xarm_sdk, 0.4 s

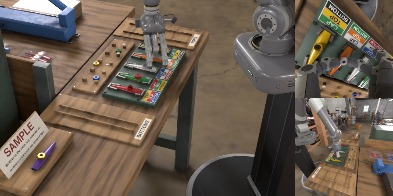R 404 -289 27, 1 17 -99, 3 99 17, 18, tips 0 -22 157, 30 95 176, 0 19 159, -30 94 176. Base. Camera 790 1213 976, -19 -78 -60, -97 23 1
arm.set_servo_cartesian([404.2, -289.4, 27.1, 170.4, 0.4, 178.3])
arm.set_gripper_position(101)
arm.move_thumb(0.0, -22.1, 157.3)
arm.move_index(30.3, 94.7, 176.1)
arm.move_middle(0.0, 19.4, 159.4)
arm.move_ring(-30.3, 94.5, 176.4)
base.move(0.0, 0.0, 0.0)

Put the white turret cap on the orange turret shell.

arm.set_servo_cartesian([405.9, -289.4, 23.7, 170.3, 0.1, 124.4])
arm.set_gripper_position(18)
arm.move_thumb(0.0, -16.6, 155.0)
arm.move_index(30.3, 94.3, 176.3)
arm.move_middle(0.0, 9.3, 156.0)
arm.move_ring(-30.3, 95.4, 176.4)
base.move(0.1, 0.0, 0.0)
